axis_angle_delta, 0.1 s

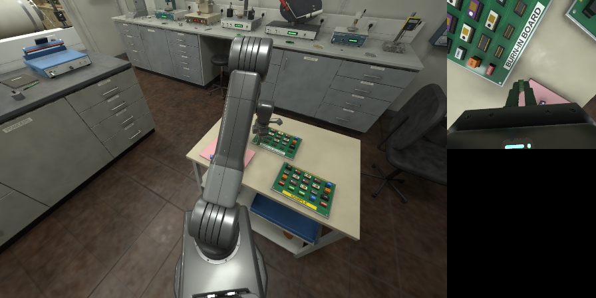R 535 -266 73, 0 0 -100, -100 3 0, 11. Base. Camera -90 -9 737, 66 -6 -75, -9 -100 0

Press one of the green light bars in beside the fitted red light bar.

position: 2.5 -4.1 -0.1; rotation: -0.02 0.01 -1.00 20.5; gripper: 0.0
base: 0.0 0.0 0.0
